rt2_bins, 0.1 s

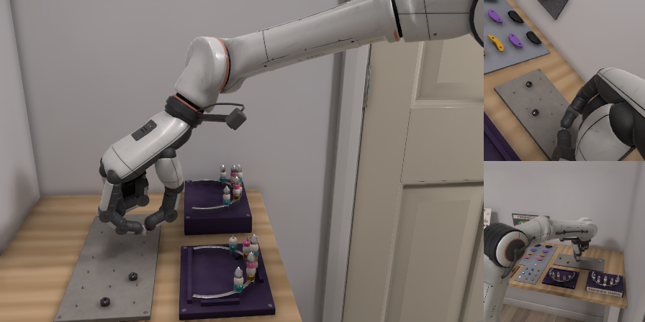R 628 -343 54, 2 -2 -100, 100 7 1, 0, tips 24 53 154, 26 79 157, 9 62 91, -14 59 81, -31 59 73. Base. Camera 737 351 440, -35 -87 -36, -93 37 1

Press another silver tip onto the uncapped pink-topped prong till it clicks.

0 112 135 131 129 128 127 255 128 128 128 128 128 128 128 128 128 128 129 127 128 128 128 128 128 128
